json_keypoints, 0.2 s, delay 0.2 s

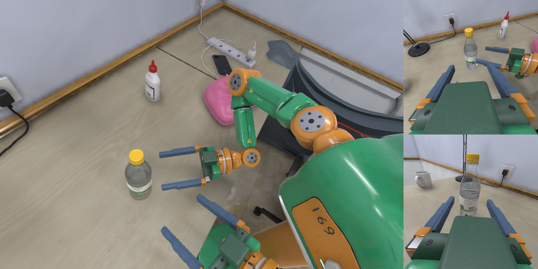R 340 -245 122, 98 -7 -16, -7 -100 -1, 80. L 325 -107 199, 45 -77 -45, -86 -50 0, 80. Camera 398 -28 596, -31 -53 -79, -95 25 20
{"right": {"points": [222.3, -236.6, 141.6, 344.0, -195.0, 122.7, 336.9, -294.7, 121.6]}, "left": {"points": [270.9, -14.3, 252.8, 281.9, -132.4, 199.5, 368.1, -81.9, 199.2]}}

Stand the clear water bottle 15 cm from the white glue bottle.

{"right": {"points": [270.8, -233.8, 132.9, 392.5, -192.1, 113.9, 385.4, -291.9, 112.8]}, "left": {"points": [271.2, -14.1, 252.6, 282.3, -132.2, 199.4, 368.5, -81.7, 199.1]}}
